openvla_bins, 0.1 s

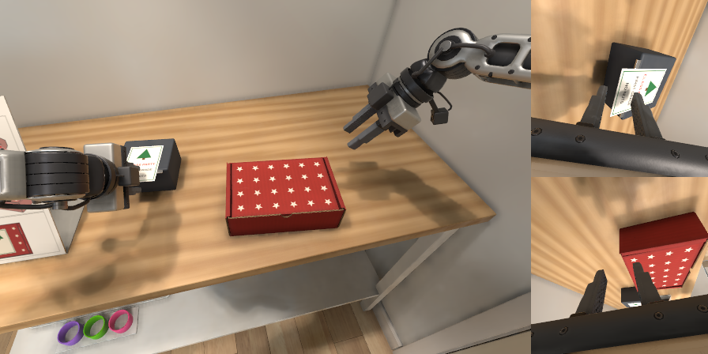R 185 -89 541, -53 49 69, 0 82 -57, 38. L -274 5 529, -6 4 100, -8 -100 3, 35. Base. Head -5 48. Camera 484, 0 -67 -74

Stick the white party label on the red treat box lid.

128 128 128 128 128 128 88 128 125 131 128 128 128 80 128 128 128 128 128
